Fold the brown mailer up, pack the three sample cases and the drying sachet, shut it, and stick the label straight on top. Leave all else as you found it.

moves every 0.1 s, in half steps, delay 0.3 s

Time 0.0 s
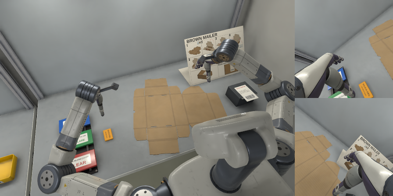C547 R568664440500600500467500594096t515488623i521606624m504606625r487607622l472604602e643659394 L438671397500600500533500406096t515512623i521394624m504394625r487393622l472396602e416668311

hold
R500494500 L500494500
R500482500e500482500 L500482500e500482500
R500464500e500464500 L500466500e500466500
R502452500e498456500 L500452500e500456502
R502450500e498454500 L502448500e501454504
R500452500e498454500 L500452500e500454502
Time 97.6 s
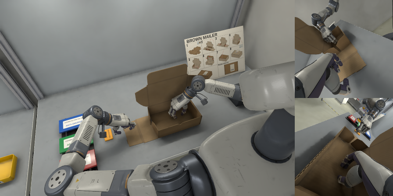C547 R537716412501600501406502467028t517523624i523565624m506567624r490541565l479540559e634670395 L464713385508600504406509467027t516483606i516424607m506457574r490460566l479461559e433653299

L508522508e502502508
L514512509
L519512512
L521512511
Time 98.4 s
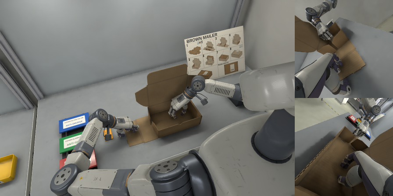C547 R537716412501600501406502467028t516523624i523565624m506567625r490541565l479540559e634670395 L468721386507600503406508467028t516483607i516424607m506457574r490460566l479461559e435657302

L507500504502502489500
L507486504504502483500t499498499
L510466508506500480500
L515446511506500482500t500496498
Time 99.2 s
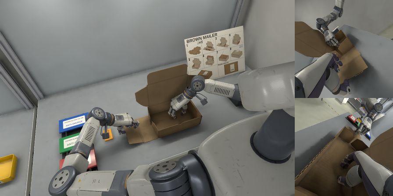C547 R537716412502600501406502467028t517523624i523565624m506567624r490541565l479540559e634670395 L471713387519598507408520467030t516485608i516424607m506457574r490460566l479461559e435657301

L567430531501502494500t500498499
L571442532502500491500
L578456535504500483500t500500499
L580470534509500475500
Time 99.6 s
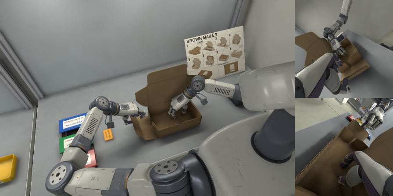C547 R537716412501600501406502467028t517523624i524566624m506567625r490541565l479540559e634670395 L482694391523597508408524468026t516481606i516424607m506457574r490460566l479461559e434652303

L571488530508500473500t500501500
L553498524507500476500t500502500
L500508508
L446514488t500502500e486490468
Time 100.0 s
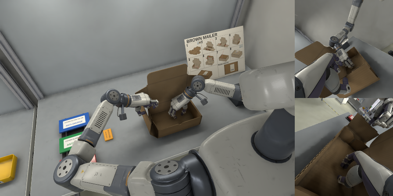C547 R537716412501600501406502467028t517523624i524566624m506567625r490541565l479540559e634670395 L497685396533593512412535470025t516480605i516424607m506457574r490460566l479461559e436655310

L412516476499498502500t500502500
L400518470497500505500
L398518471497500507500t500502500
L400520470496500507500t500501500
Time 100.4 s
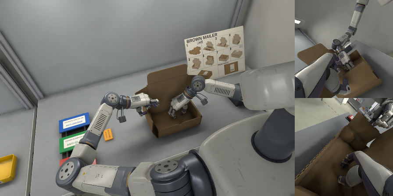C547 R537716412501600501406502467028t517523624i524566624m506568625r490541565l479540559e634670395 L497686396543589515416545471027t516482606i516424607m506457574r490460566l479461559e437658308

L400522470496500507500
L401524472496500509500e490478476
L414522475496500509500e492480481
L427518480496500507500e493484489
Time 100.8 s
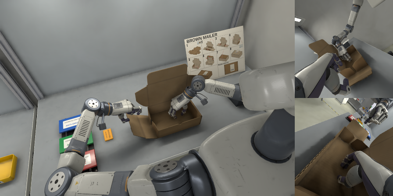C547 R537716412501600501406502467028t517523624i524566624m506567625r490541565l479540559e634670395 L478688389539591514414541470028t516483607i516424607m506457574r490460566l479461559e434654299

L456512490497502505500
hold
L497506507498500500500
hold
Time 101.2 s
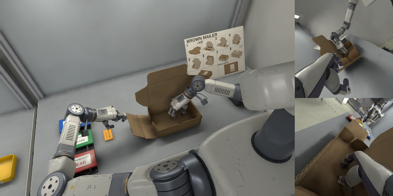C547 R537716412501600501406502467028t517523624i524566624m506567625r490541565l479540559e634670395 L458692382533594512412535469028t516483607i516424607m506457574r490460566l479461559e432650294

hold
Lt501501504i500497506m500500504
Lt504509512i501487514m499495522
Lt500518516i502477516m498472543
Lt497525512i504476510m499448544
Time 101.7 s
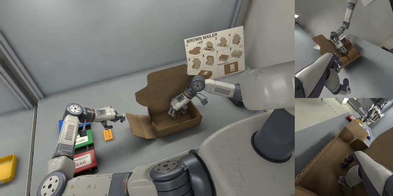C547 R537716412501600501406502467028t517523624i524566624m506567625r490541565l479540559e634670395 L457693382533594511411534469028t516483607i516424607m506457574r490460566l479461559e432649294

Lt498519505i505488504m500445527
Lt499511500i505497501m502462508
Lt500504499i504499500m502483500
hold
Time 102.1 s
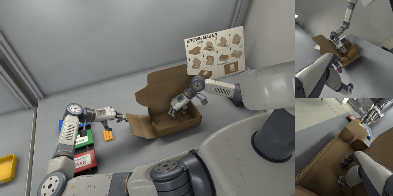C547 R537716412501600501406502467028t517523624i524566624m506567625r490541565l479540559e634670395 L457693382533594511411534469070t517501623i518400624m504432618r490460566l479461559e432649294

hold
hold
L474522496496500507500t500486501i500509501m500509500
L452540489493500514500t500483501i500512501m500512500
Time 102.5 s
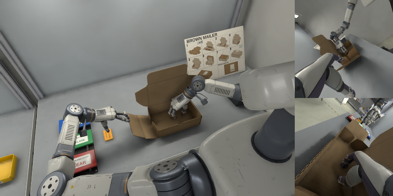C547 R537716412501600501406502467028t517523624i524566624m506567625r490541565l479540559e634670395 L457693382533594511411534469096t515512623i524395625m506394625r490460566l479461559e432649294

L459560491495500512500t500485501i500512500m500512500
L483572498t500487500i500510500m500512500
L517566510502500491500t499492500i500511500m500512500
L544548522506500480500t500493500i500512500m500512500
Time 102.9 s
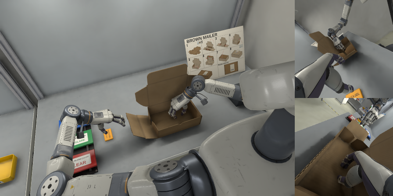C547 R537716412501600501406502467028t517523624i524566624m506567625r490541565l479540559e634670395 L451698380526596509409528468079t516498624i524405626m506404625r490460566l479461559e432649294

L558526527508500473500t500495500i500509500m500506500
L560506527510498471500m500505500e512528509
L562494528512498471500t500501500i500501500m500501500
L567486529512500471500t500492499i500505499m500505499r500500499l500500499
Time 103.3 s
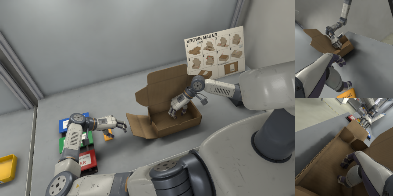C547 R537716412501600501406502467028t517523624i524566624m506567625r490541565l479540559e634670395 L457709382535593511412537469054t515488624i524419626m506418625r490460566l479461559e434656296

L574482534511500469500t501482498i499510499m500510498r500500497l500500497
L582480536509500469500t501476495i499512498m500512497l501500497
L587480537509500475500t500505501i500496501m500498501r500500501l501500501e521530518
L587480537507500484500i501492501m500492502l500500502e517522519
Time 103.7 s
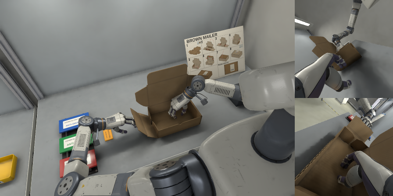C547 R537716412501600501406502467028t517523624i524566624m506567625r490541565l479540559e634670395 L472706387554582519423558473044t515483624i524424625m506422625r490460566l478461559e437662298

L580484534498500500500m500489503e509508520
L569488531493500516500l500500501e499490523
L549492523491500525500i500496500
L535502516488500529500i500493501m500495501
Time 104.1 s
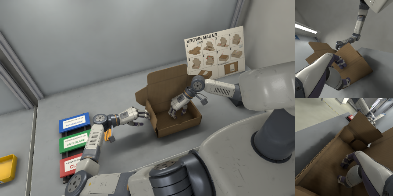C547 R537716412501600501406502467028t517523624i524566624m506567625r490541565l479540559e634670395 L492701394566572523432570476041t515481624i523425625m506424625r490460566l479461559e442669302

L522508513487500532500i500497500
L517508512487500530500i500499500
L513510511488500529500i500501500
L511512510488500529500
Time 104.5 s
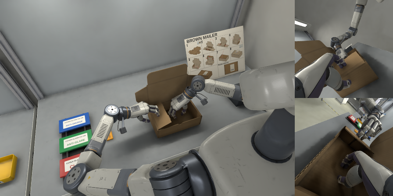C547 R537716412501600501406502467029t517523624i524566624m506567625r490541565l479540559e633670395 L501699397551584518421554472047t515484625i524422625m506422625r490460566l479461559e441665306

L509512510488500529500
L506514509488500529500m500500501
L504518507488500529500
L504520507488500529500e502476534
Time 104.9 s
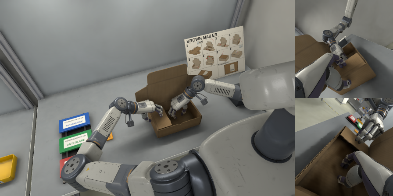C547 R537716412501600501406502467029t517523624i524566624m506567625r490541565l479540559e634670395 L504701398531595510411533468048t515484625i524422625m506420625r490460566l479461559e439660312

L502518508488500529500m500501500
L502516508488502529500m500502500
L501516506488500529500
L499514506488500529500
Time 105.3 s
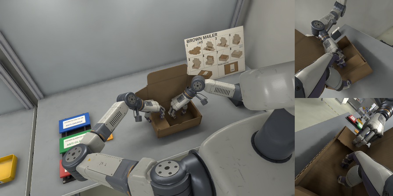C547 R537716412501600501406502467029t517523624i524566624m506567625r490541565l479540559e633670395 L504704398509600503406510467048t515484625i524422625m506420626r490460566l479461559e439655319

L499514506488500529500
L499514506488500529500m500501500
L497526507489500525500
L497536505492500518500m500502500
